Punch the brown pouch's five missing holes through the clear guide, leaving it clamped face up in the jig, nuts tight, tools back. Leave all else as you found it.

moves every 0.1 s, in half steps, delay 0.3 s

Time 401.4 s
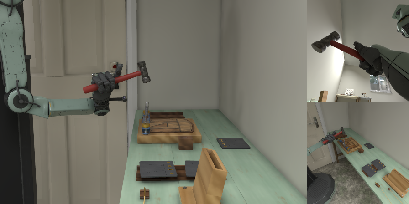C510 R463554606542507410482403484000t579615595i529544574m508543564r484548573e367564622

R479348521504522446500
R487422511502512472500
R502538494497496516500
R525650480494480556500
R527658480496480558500
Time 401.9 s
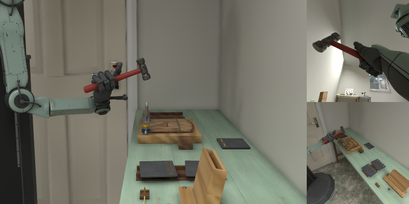C510 R462547607540505408473405483000t579615595i529544575m508543564r484548572e368564622

R496492500502500496500
R477352519505520448500
R483358519503520450500
R489446507
R505564490496492524500
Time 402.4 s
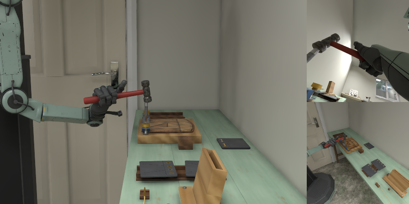C510 R464560605544509411488402484000t579615595i529544575m508543564r484547572e364564620

R527668480494480564500
R523632483495484550500
R492452503503504482500
R477344519506520444500
R483370519503518454500
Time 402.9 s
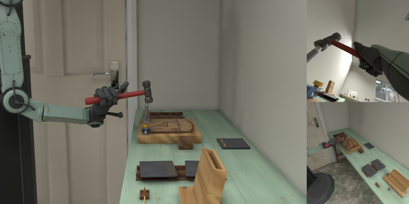C510 R465568604545512412499401486000t579616594i529546576m509542563r485546572e364564620

R492450505r500502496
hold
hold
R502486494490494503500
R505474492479488511500
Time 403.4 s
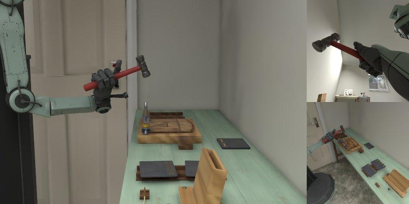C510 R462546607539504408472405484000t579615595i529544575m508543564r484547572e369564622

R501472490477486513500
R501488490479486519500
R517584487485482545500
R541692487493480574500
R522612493498490538500
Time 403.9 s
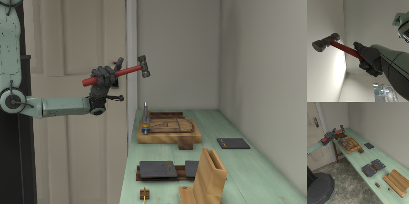C510 R463542605547494412483401497000t579615595i529544575m508543564r484547572e362564619

R480418505504506468500
R469332510504514442500
R479380509503510458500r500501496
R494492500500502496500
R518618493495492542500
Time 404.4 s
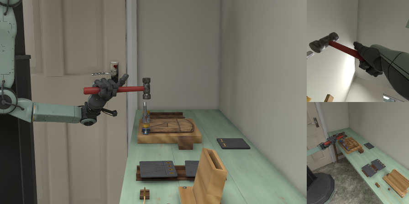C510 R465549604552497415496400501000t579615595i529543575m508542564r484548572e355563616

R541696487495486572500
R514570493498494526500
R476386506505508458500
R467332512504514442500i500500494
R480398507502508464500
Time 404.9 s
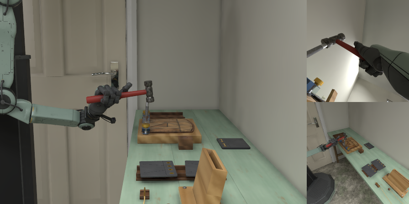C510 R468563603555505416513401503000t579616594i529546577m509541564r484546572e354563616

R498516498500500506500
R525638490495490550500
R539684489494486566500
R506534498501498510500
R471362510505512452500
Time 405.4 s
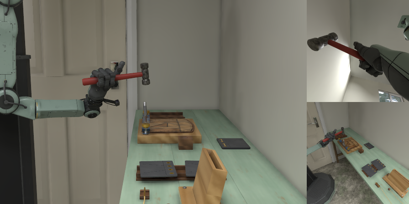C510 R465548604552497414496400501000t579615595i529544574m507543564r484547572e356564616

R471338510502514446500
R484418503502506470500
R504542496497496514500
R531658490494488560500
R535666488496488560500
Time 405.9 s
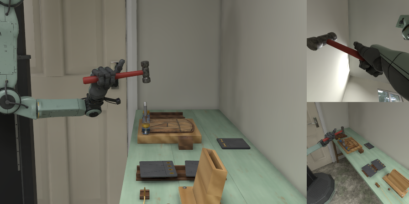C510 R464541604550493413486401500000t579615595i529544574m507544564r484547571e357564617

R496494500502502496500
R469348510503514448500r500504495
R475350508501512450500
R486440501
R506566494496496524500
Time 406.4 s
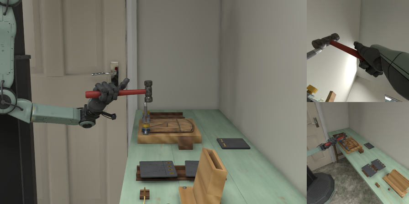C510 R466554604553500415501400501000t579615595i529544575m508543564r484547571e355563616

R535676490494488566500
R529640492497490552500
R490456501503504484500
R469340510502514444500
R475362510501512454500
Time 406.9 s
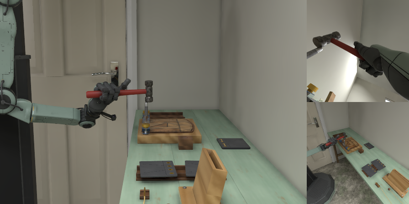C510 R468562603555504416512401503000t578617593i530547577m509542565r485545572e354563616

R490464501501504488500r500502496
R512590493496494534500
R539692489493486570500
R522608493498492538500
R482418503504506470500
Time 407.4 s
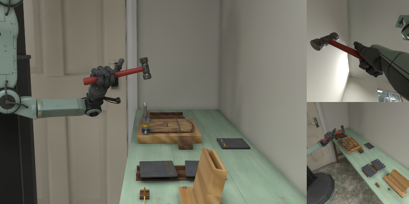C510 R463542604550494413487401500000t579615595i529544574m508542564r484547571e357564617

R467332508504514442500
R477378509503510458500
R494488500500502496500
R518616493495492542500
R541696489493486570500
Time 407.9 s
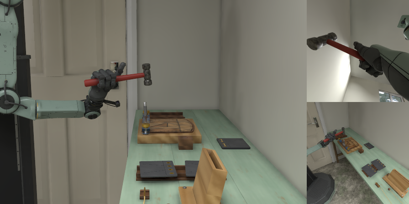C510 R464542604550494414487401500000t579615595i529544574m507543564r484547571e357564617

R514570495498494526500
R476388504505508460500
R469330510502514444500
R480398507502508464500
R490470501
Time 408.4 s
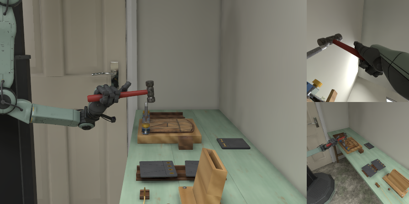C510 R466559603554502416507400501000t580615595i529545576m508542564r484547571e354563616

hold
hold
R507504486504502500500
R510514471510504505500
R513526451517506509500
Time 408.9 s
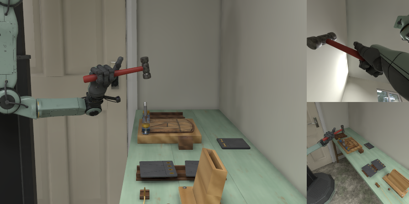C510 R463540604549492413485401501000t579615595i529544574m507543564r484547571e357564617

R514540435523508512500
R515550423527508514500
R514554415531508516500
R508562412535506514500
R502564416537506512500
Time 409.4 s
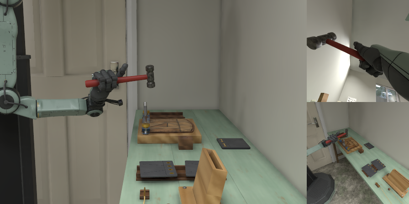C510 R466548591544507411495401490000t579615595i529544574m507543564r484547571e357564618

R497564420537506510500
R495568422540506507500
R491574421544504503500
R485572425546504501500
R483568429546502495500
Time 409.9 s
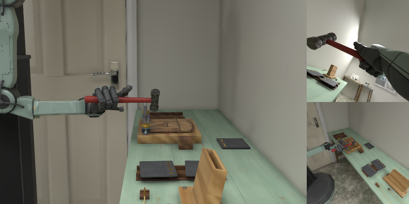C510 R467568568535541416508409459000t579615595i529544574m507543564r484547571e356564619

R480564435547502489500
R479558447547502487500
R484552463545502485500
R489552483543502485500
R492552501543502489500
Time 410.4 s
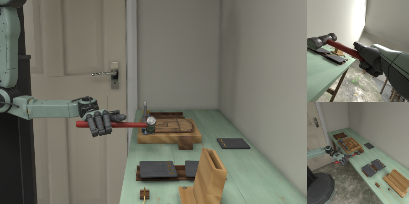C510 R463590548533572439506434425000t579615595i529544575m507543564r484547571e354563622

R497554512543500493500
R499552518540500497500
R499544516532500498500
R499534512524500498500
R499524508514500497500
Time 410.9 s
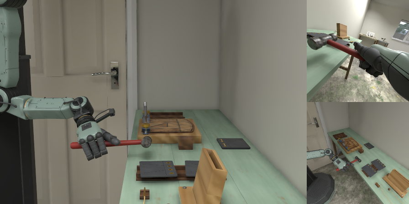C510 R461607548538588471501468405000t579615595i529544575m507543564r484547571e355563623

R500518504506500496500
R500514502
R500512500500500498500i500501495m499503496r500502497
R500510500i500503511m499502514r500502512
Ri500521537m499515544r500518540
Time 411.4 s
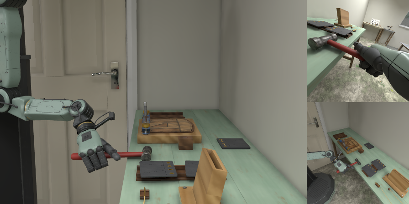C510 R461616551538591486501484401000t579615595i529544575m508543565r484547571e357564623

Ri501544547m499547565r499541551
Ri502545535m500551548
Ri501532514m500543524r499526515
Ri500515504r499513505
Rm500509502r499508502
